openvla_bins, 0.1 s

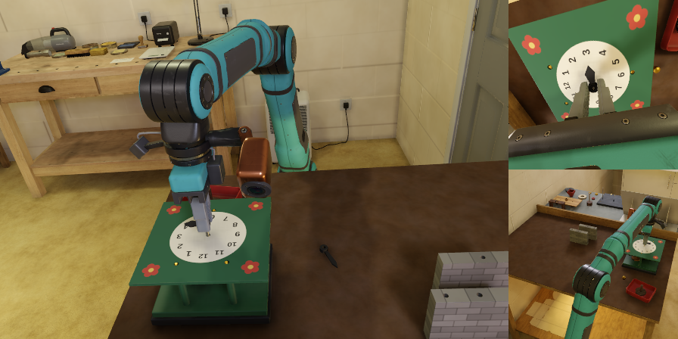R -83 83 663, 10 85 51, 5 -52 85, 15. Base. Camera 1453, -10 -85 -51

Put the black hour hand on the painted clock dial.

128 130 129 128 128 128 1 128 128 128
